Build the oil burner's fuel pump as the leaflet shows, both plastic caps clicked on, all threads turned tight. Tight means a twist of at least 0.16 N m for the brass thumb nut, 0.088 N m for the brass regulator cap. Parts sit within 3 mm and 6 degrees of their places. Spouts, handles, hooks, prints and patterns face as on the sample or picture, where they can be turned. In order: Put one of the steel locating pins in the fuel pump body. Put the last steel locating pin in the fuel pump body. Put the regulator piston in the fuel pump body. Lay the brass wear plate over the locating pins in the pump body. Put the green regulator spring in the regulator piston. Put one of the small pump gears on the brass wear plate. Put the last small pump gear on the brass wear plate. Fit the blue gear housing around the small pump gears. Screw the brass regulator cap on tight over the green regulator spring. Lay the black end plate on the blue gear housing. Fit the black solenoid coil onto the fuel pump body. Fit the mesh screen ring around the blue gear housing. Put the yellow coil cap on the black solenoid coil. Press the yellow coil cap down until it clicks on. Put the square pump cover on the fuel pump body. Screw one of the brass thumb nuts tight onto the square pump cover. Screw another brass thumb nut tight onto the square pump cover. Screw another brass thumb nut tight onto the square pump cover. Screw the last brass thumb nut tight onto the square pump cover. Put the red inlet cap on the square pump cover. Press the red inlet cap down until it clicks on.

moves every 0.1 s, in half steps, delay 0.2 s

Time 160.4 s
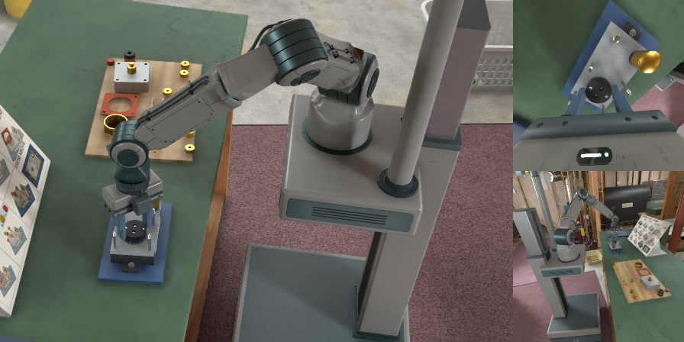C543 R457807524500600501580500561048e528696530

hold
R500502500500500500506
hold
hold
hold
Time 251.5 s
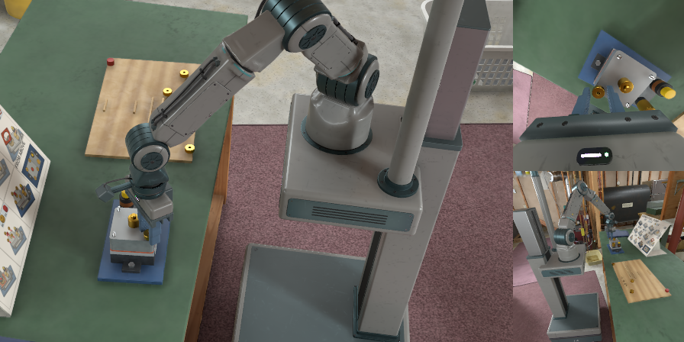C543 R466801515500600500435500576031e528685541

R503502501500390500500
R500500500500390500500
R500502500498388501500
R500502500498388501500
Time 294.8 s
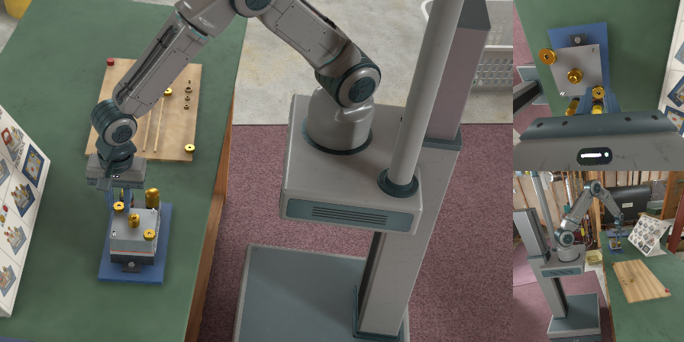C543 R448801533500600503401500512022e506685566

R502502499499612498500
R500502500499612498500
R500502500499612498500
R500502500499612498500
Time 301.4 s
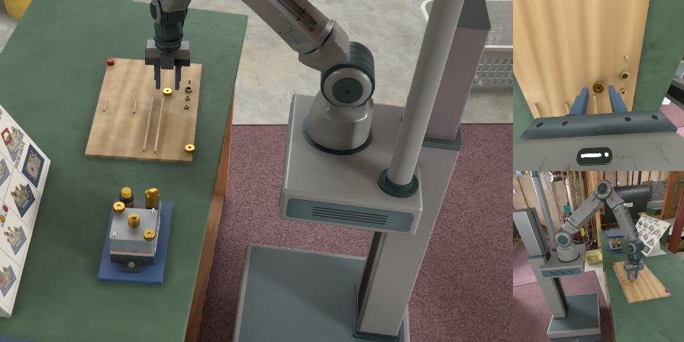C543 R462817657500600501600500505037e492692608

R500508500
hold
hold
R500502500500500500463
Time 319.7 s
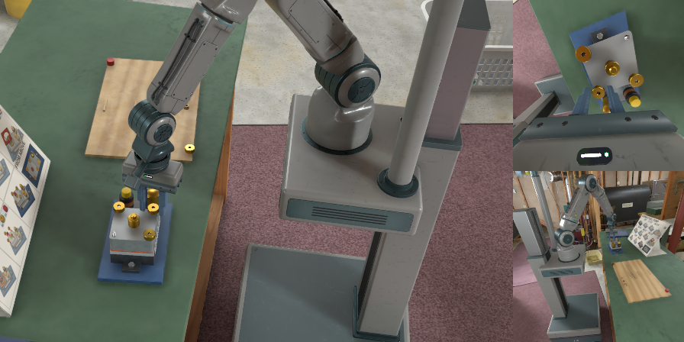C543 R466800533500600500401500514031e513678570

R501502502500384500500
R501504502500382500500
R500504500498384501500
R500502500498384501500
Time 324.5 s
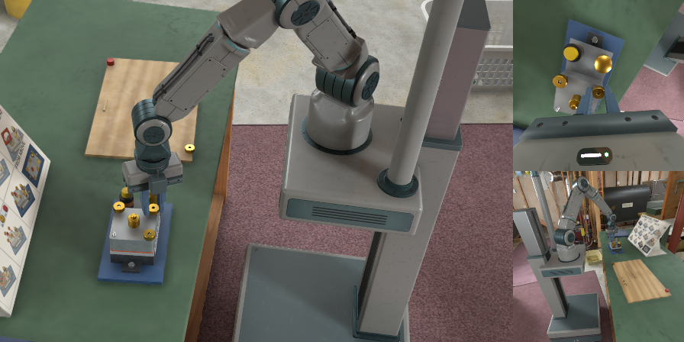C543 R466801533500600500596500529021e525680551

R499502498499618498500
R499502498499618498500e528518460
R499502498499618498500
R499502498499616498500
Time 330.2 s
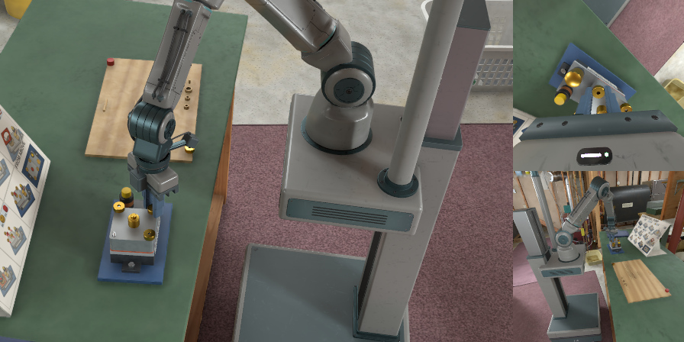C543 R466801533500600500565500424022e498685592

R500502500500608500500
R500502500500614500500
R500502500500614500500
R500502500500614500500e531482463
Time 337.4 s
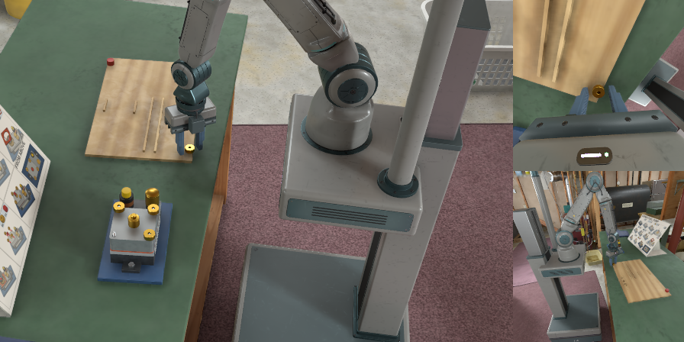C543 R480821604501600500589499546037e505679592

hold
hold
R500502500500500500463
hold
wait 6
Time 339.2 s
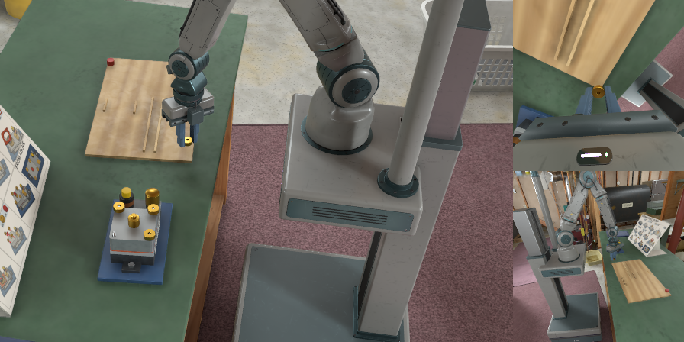C543 R478809598501600500582499558022e514673586

R471464419500462500500e532490465
R470468417500462500500e524494466
R471472415500462500500
R471472415500462500500
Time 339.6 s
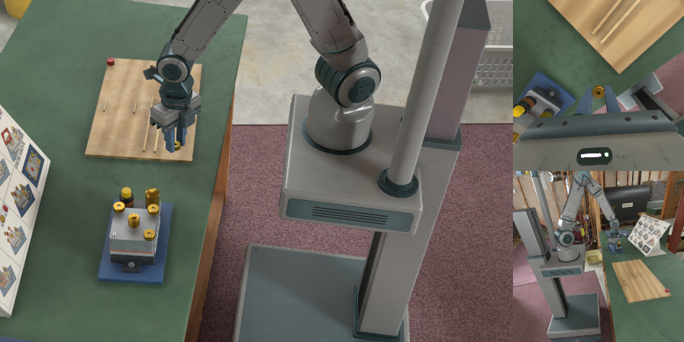C543 R472801582501600501563499578022e521670579

R469476415500462500500
R469478415498462501500
R469480415498460501500
R469480414500462500500
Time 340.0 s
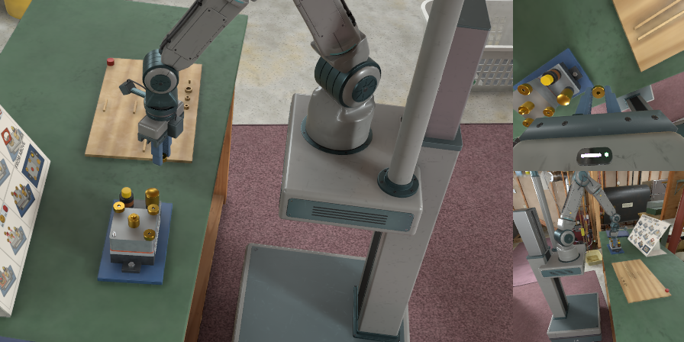C543 R466795565500600501540499592022e524670573

R469482413500462500500
R470486411500462500500
R469490414500460500500
R470494411500460500500
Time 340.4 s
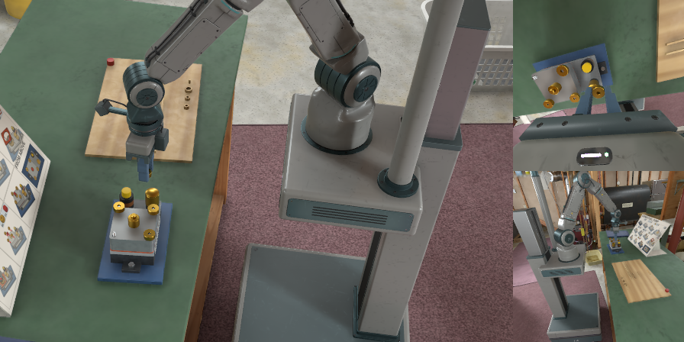C543 R460791547500600501513499599022e522673568

R468498412498462501500
R468502412498462501500
R471510419500464500500
R475520430500468500500
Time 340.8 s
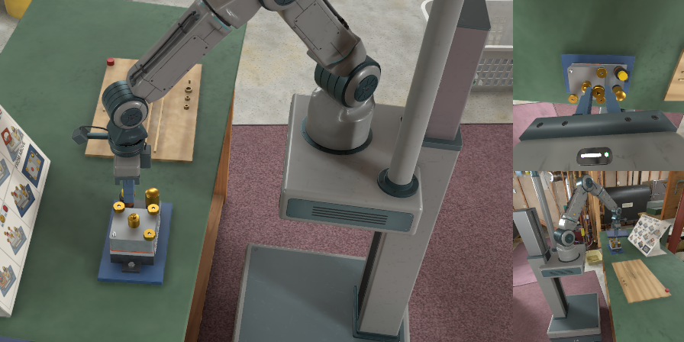C543 R454789529500600501486499599022e518678562

R482526451498476501500
R490528472498482501500
R496524489500490500500
R499516496500494500500
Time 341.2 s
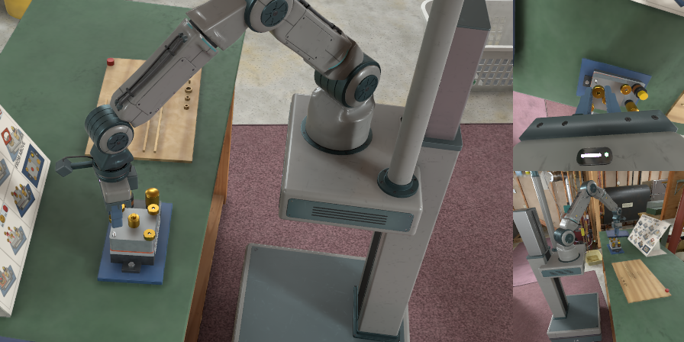C543 R449793516500600501466499594022e512686555

hold
hold
hold
R500502500
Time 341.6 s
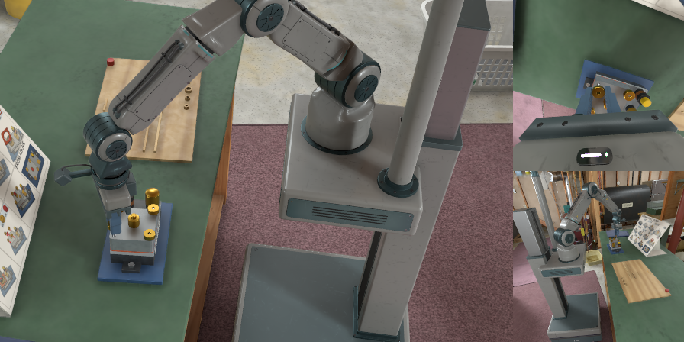C543 R448795515500600501462499592022e510688554

hold
R500506500
R500510500
R500514500
R500514500
R500514500
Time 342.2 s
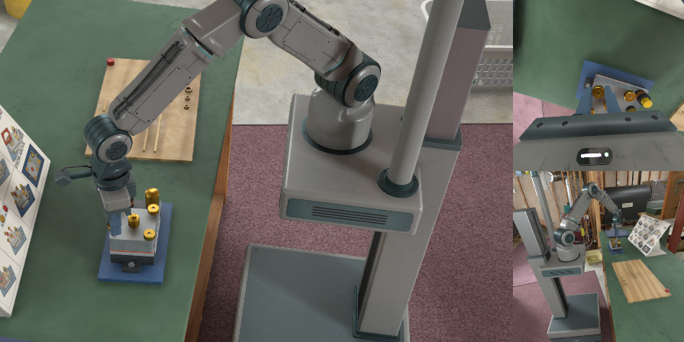C543 R448797515500600501462499592022e510688554

R500514500
R500514500
R500516500
R500512500
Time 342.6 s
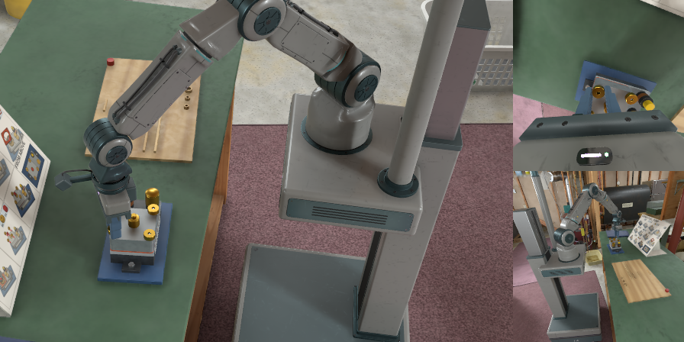C543 R448799515500600501462499592022e509689553

hold
hold
R500508500498542501500
R500508500500584500500
R500508500499606498500e522506467
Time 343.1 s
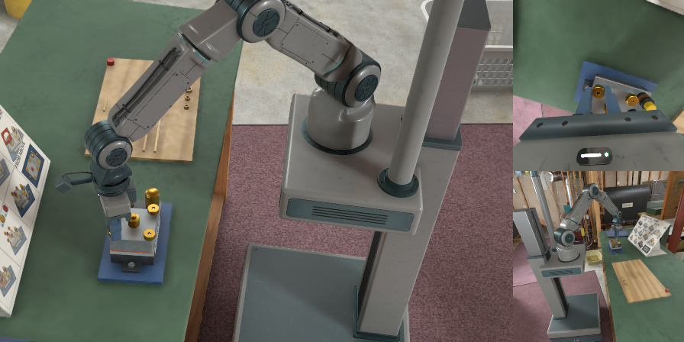C543 R448800515500600501462499592022e508690553

R499508498499608498500e524506466
R499508498500610500500e523508468
R499508498500610500500
R499508498500610500500
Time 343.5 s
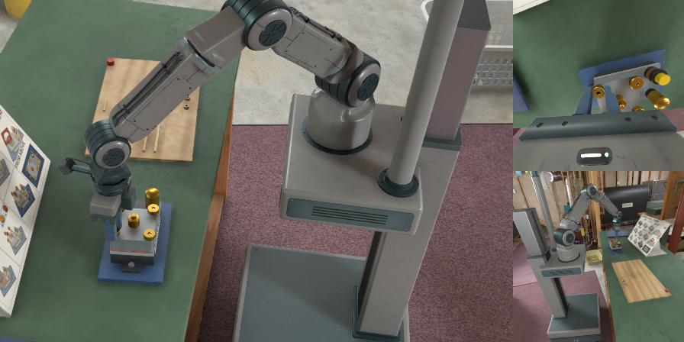C543 R448800515501600501525499597022e512691547

R500508500500610500500
R500508500499610498500
R500508500499610498500
R500508500499610498500
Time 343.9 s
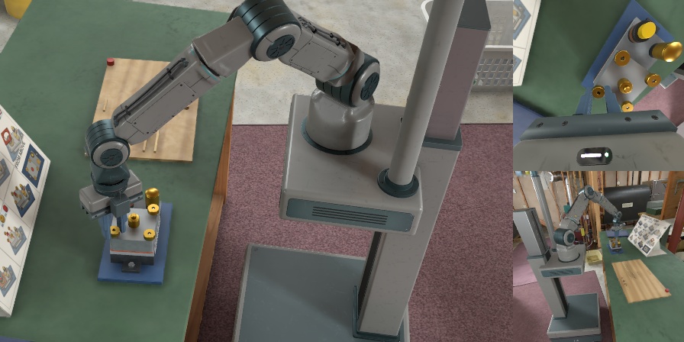C543 R448800515500600500580500561022e516693542

R500508500501610497500
R500508500501610497500
R500508500499602498500
R500508500499566498500
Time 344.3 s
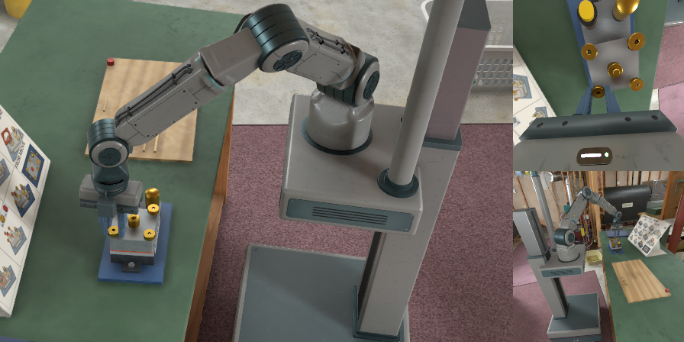C543 R448800515500600499598500480022e520695537

R499508498499528498500
hold
hold
R500508500499496498510
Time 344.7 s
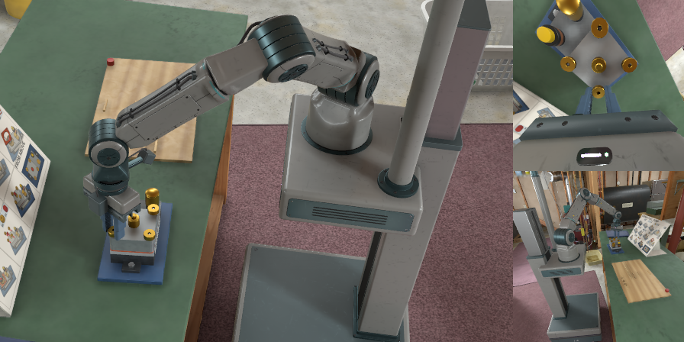C543 R448800515500600499577500437022e522697533

R500508500499482498508
R500504500500446500500e495494508
R500500500500410500500
R500500500500388500500
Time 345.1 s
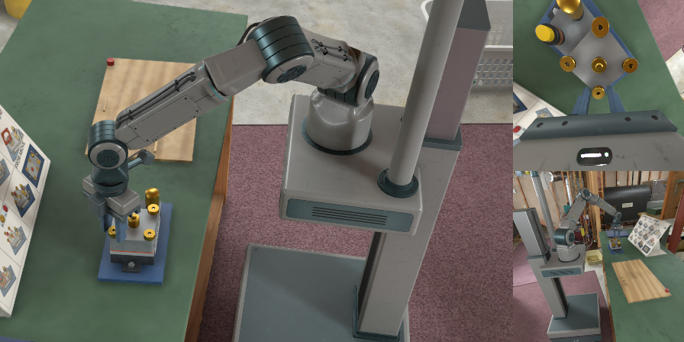C543 R448801515500600499580499440030e521697533

R501502502500384500500
R501500502498384501500
R503500501498384501500
R498500501498384501500
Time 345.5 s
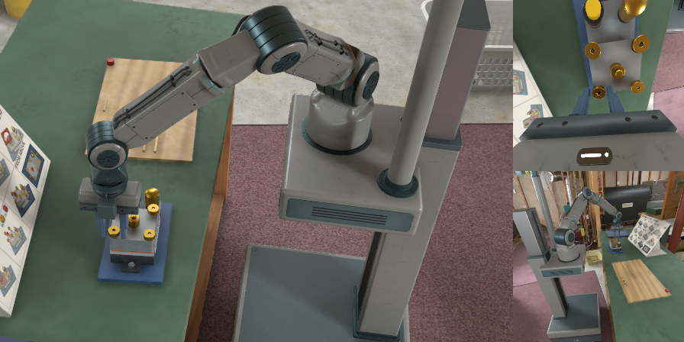C543 R448801515501600500600499506030e518695538

R500502500500384500500
R500502500501384502500
R500502500501384502500
R501502502500384500500
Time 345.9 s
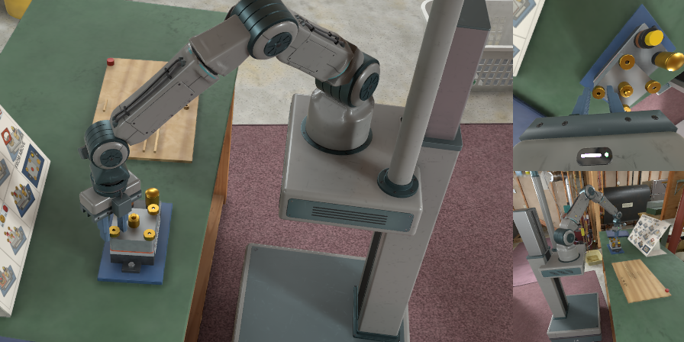C543 R448801515501600500564499577030e514692545

R501502502500384500500
R500500500500384500500
R500500500500384500500
R500502500500384500500
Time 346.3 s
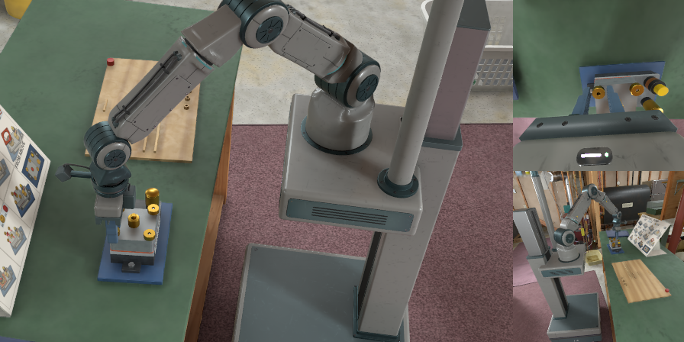C543 R448801515500600501488499599030e510691551

R499502503500384500500e485496529
R500500500500384500500
R500502500500384500500
R500502500500384500500
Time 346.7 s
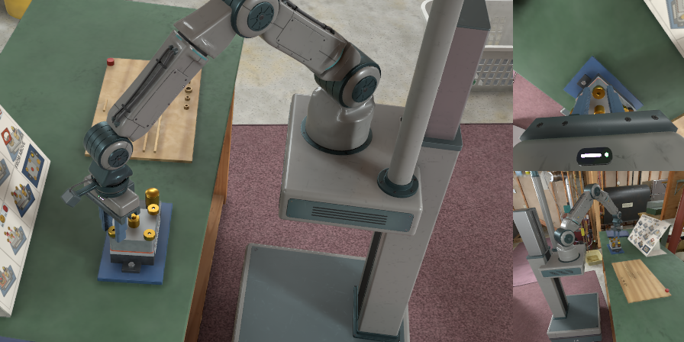C543 R448801515500600501419499559030e505690557

R501502502500384500500
R500502500500384500500
R500502500500384500500
R500502500500384500500
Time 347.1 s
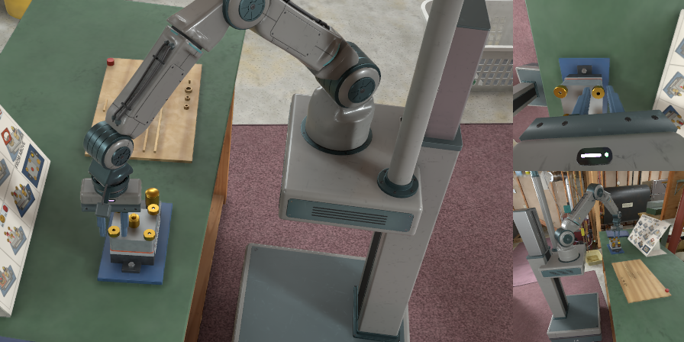C543 R448800515499600501402499481030e501691563

R503502501499384498500
R501502502499384498500
R500502500498386501500
R500502500498398501500
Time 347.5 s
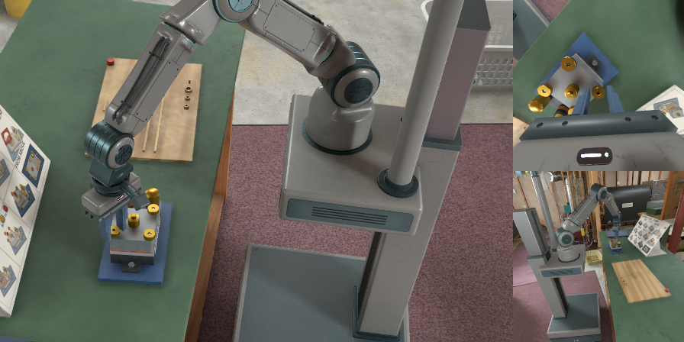C543 R448800515499600500446500416030e496693570

R500502500500414500500
R500500500500438500500
R502502499500458500500
R500502500500478500500
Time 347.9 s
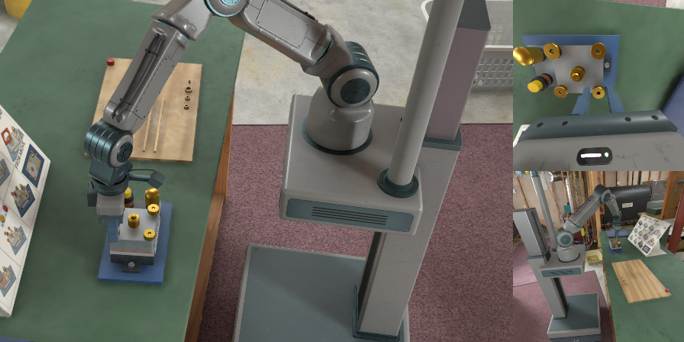C543 R448800515500600500515500401030e492695576

hold
hold
R501502502500500500480
hold
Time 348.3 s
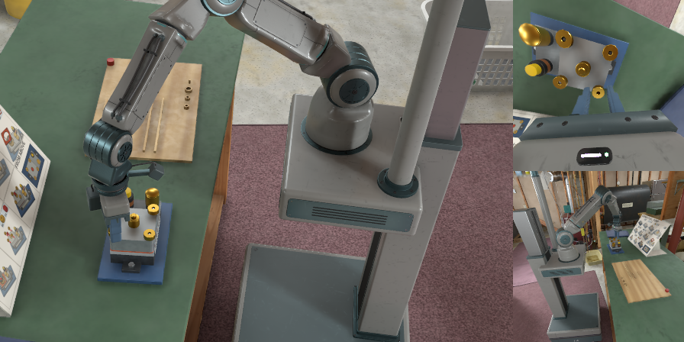C543 R448800515500600500534500406030e491696577

hold
hold
R500502500500508500500
R500502500500546500500
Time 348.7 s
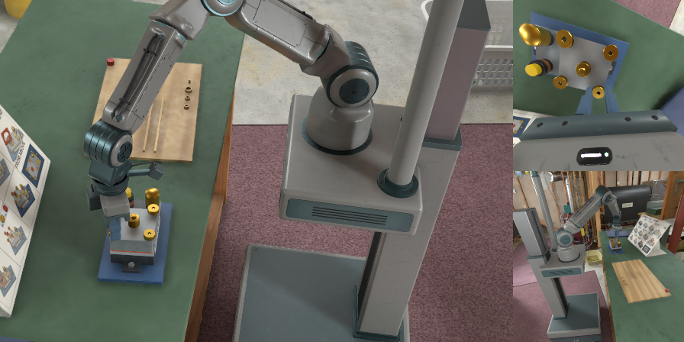C543 R448800515500600500535500406021e491696577

R500502500500588500500e525480474
R500502500500612500500
R500502500500616500500
R500502500500616500500
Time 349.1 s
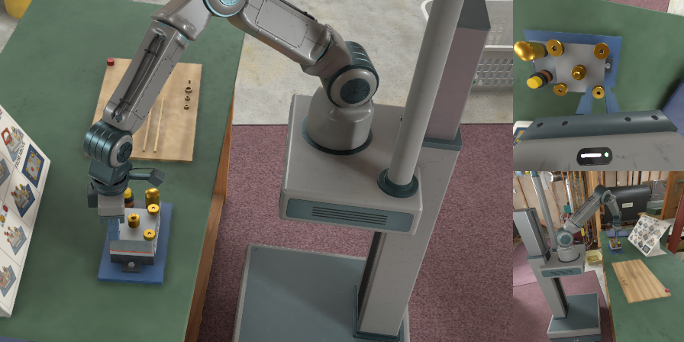C543 R448800515500600500505500400021e493695575

R500502500500618500500
R500502500500618500500
R500502500500616500500
R500502500500616500500
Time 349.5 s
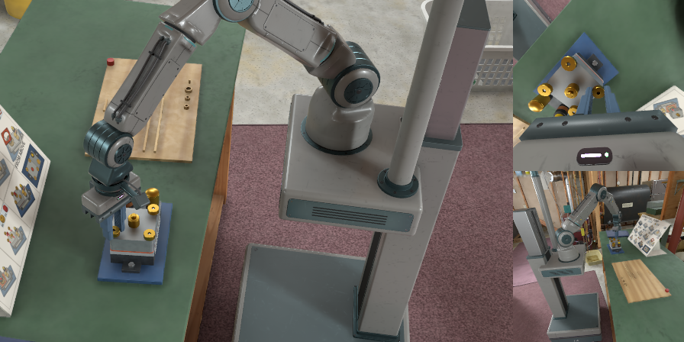C543 R448800515499600500430500428021e498692568

R500502500500618500500
R500502500500618500500
R500502500500618500500
R500502500502616499500
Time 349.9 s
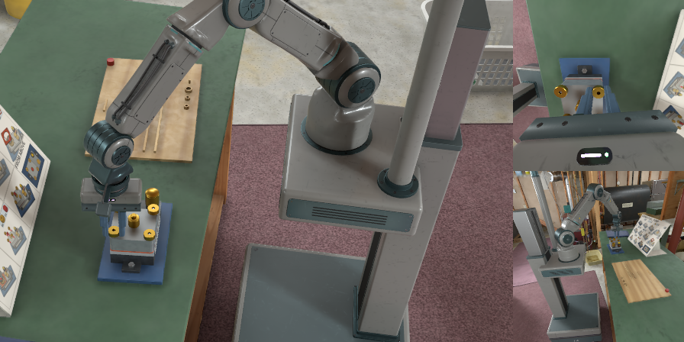C543 R448800515499600500400499502021e502690562

R500502500502616499500
R500502500500616500500
R500502500500618500500e526500465
R500502500499618498500
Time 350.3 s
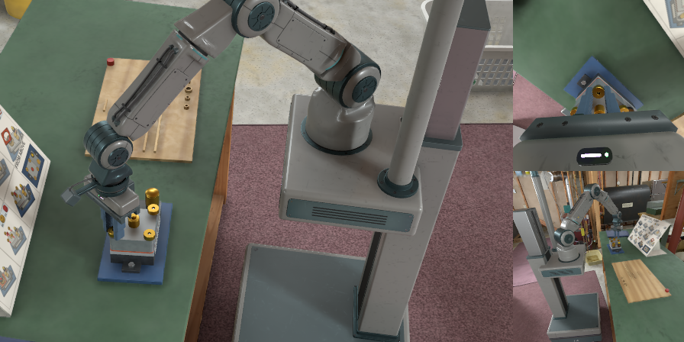C543 R448800515500600501433499575021e507690556

R500502500499618498500
R500502500500616500500
R500502500500616500500
R500502500500616500500
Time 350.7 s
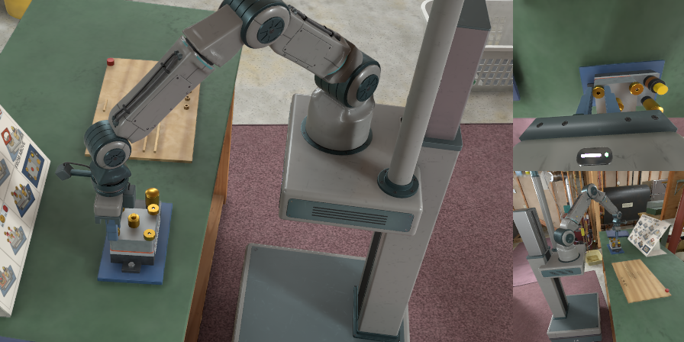C543 R448800515500600501510499600021e511691549

R500502500500618500500
R500502500499618498500
R500502500499616498500
R500502500499616498500e526514465
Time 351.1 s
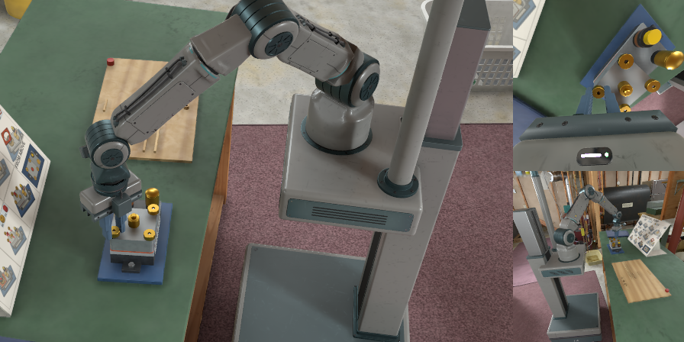C543 R448800515500600500580500561021e515692543

R500502500501618497500
R500502500501618497500
R499502498501610497500
R499502498500570500500
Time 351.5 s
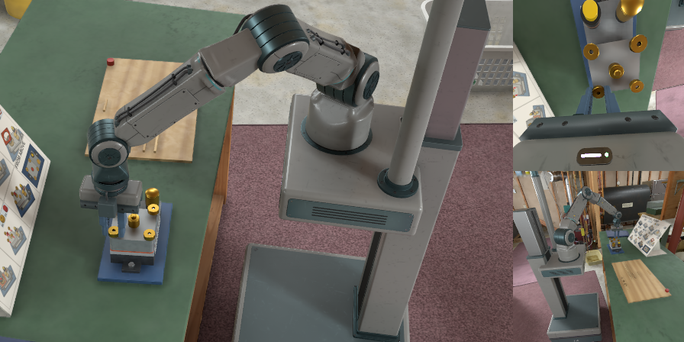C543 R448800515500600499599500483021e520695536

R499502498500528500500
hold
hold
R500502500500492500510
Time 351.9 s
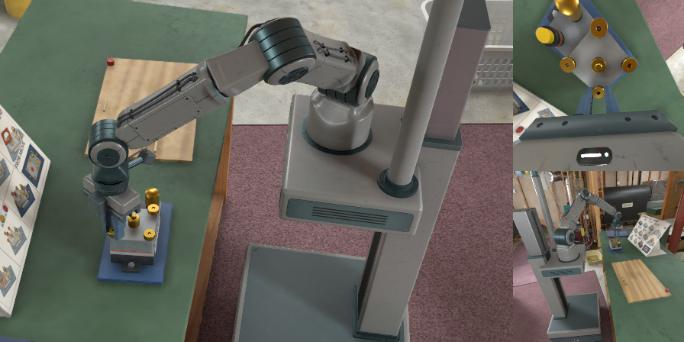C543 R448800515500600499577500436021e523697532

R500502500500480500500
R500502500500444500500
R500502500500408500500
R501502502500388500500
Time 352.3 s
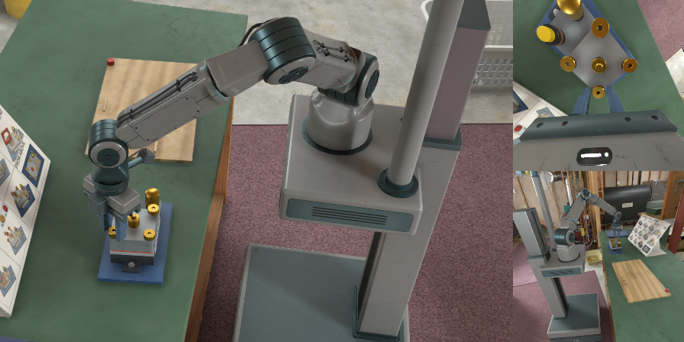C543 R448800515500600499580500440031e522697533

R500502500500384500500
R501502502500384500500
R500502500500384500500
R501502502500384500500
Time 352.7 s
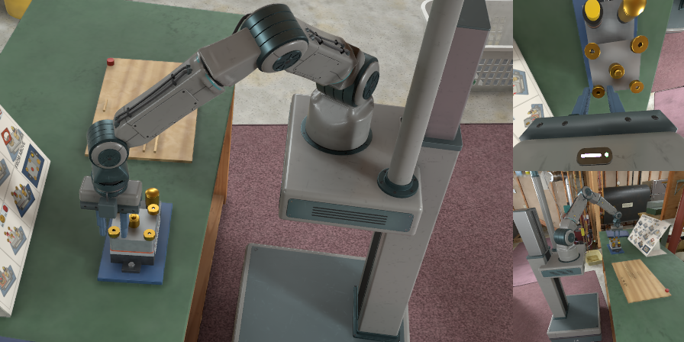C543 R448801515500600500600500506031e518694538

R500502500500384500500
R500500500498384501500
R500500500498384501500
R501502502500384500500
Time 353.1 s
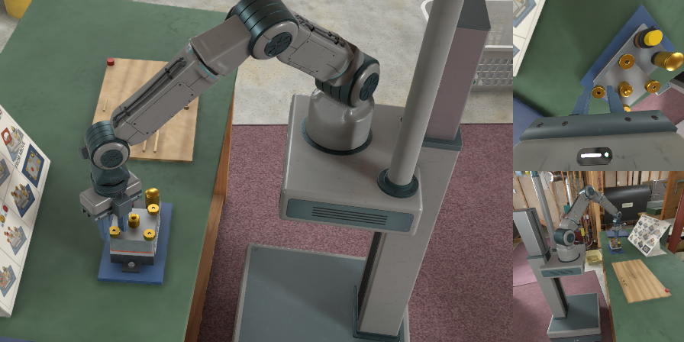C543 R448801515501600501564499577031e514692545

R501502502500384500500
R500502500500384500500e484494525
R500502500500384500500
R500502500500384500500
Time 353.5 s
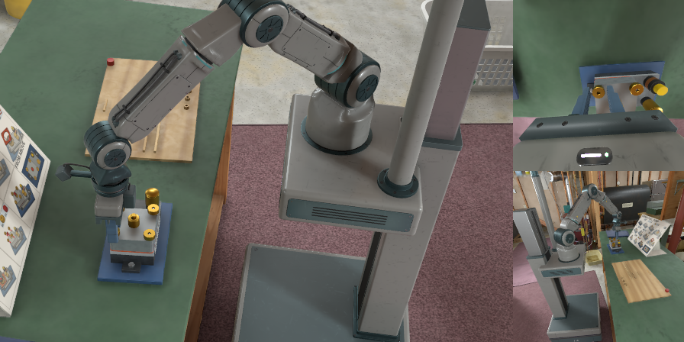C543 R448801515500600501488499599031e509690551

R498502501498384501500
R499502503498384501500
R500502500500384500500
R502502499500384500500
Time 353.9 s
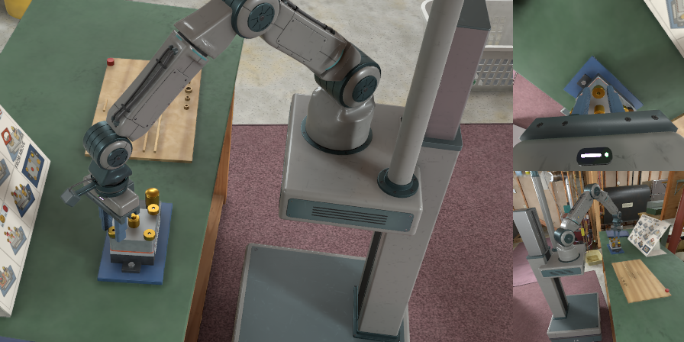C543 R448800515500600501419499559031e505690557

R500502500500384500500
R501502502500384500500
R500502500498384501500
R500502500498384501500
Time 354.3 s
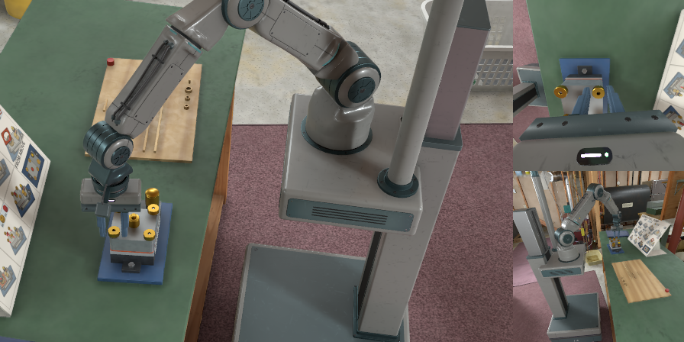C543 R448800515500600500402500482031e501691564

R501502502500384500500
R500502500500384500500
R500502500500386500500e484508527
R501504502498398501500
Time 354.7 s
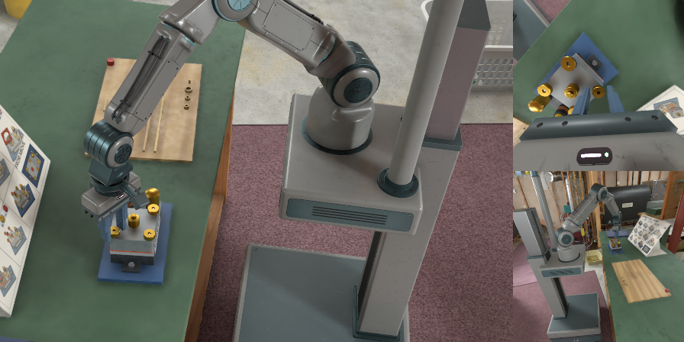C543 R448800515500600500446500416031e496693570

R502502499498414501500
R500502500500438500500
R500502500500458500500
R500502500500478500500
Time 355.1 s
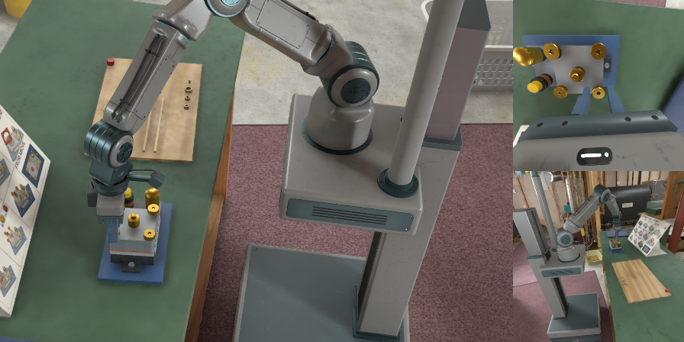C543 R448801515500600499515499401031e492695576

hold
hold
R502502499500500500480
hold
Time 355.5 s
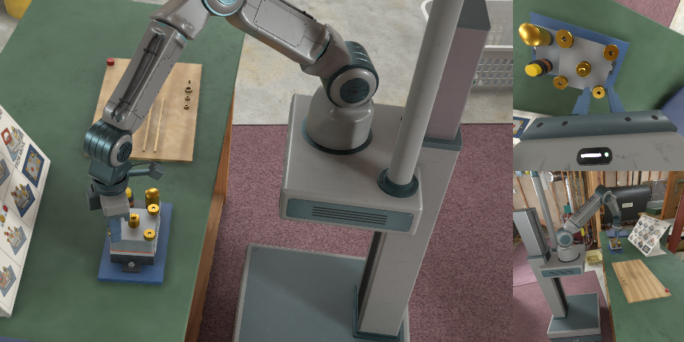C543 R448800515500600499535500406031e491696577

R500502500
hold
R500502500500508500500
R500502500500546500500
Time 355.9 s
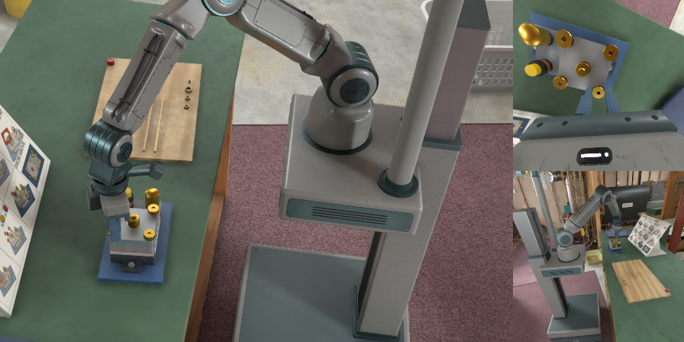C543 R448800515500600499535500406022e491696577

R500502500500588500500
R500502500500612500500
R500502500500616500500
R500502500500618500500
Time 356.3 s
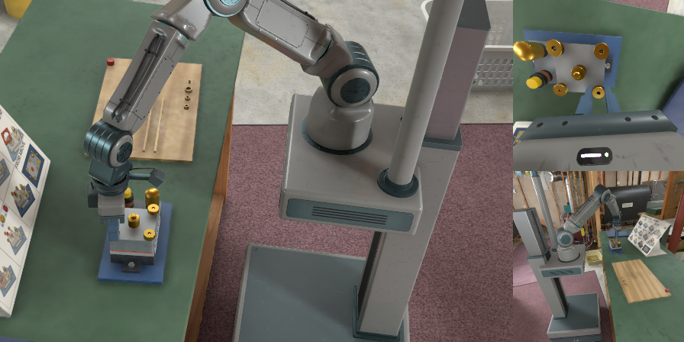C543 R448800515500600499505499400022e493694575

R500502500500618500500
R500502500500618500500
R500502500500616500500
R500502500502616499500
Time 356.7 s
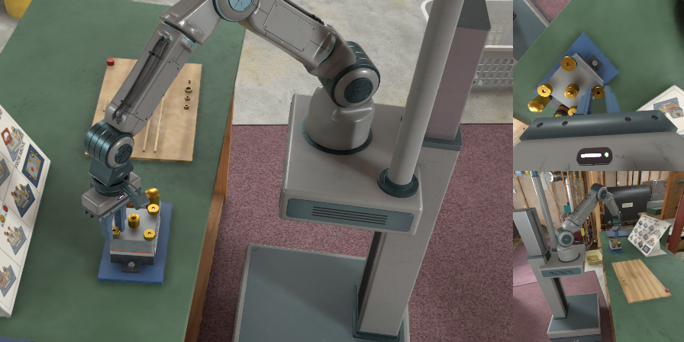C543 R448801515499600500430499428022e498692568

R500502500502616499500
R500502500500618500500
R500502500499618498500
R500502500499618498500
